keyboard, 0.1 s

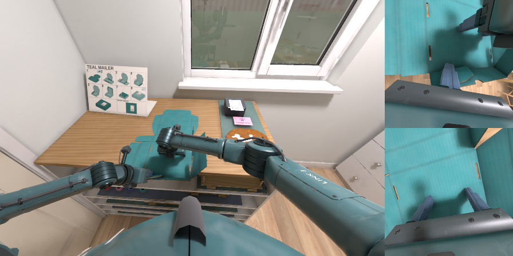R -85 555 407, 2 93 35, 100 0 -6, 79. L -184 545 301, 35 81 47, 93 -23 -29, 0. Base. Camera 1423, 0 68 73, 100 0 0

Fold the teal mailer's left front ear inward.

L> a11 r8 w11 i1 j2
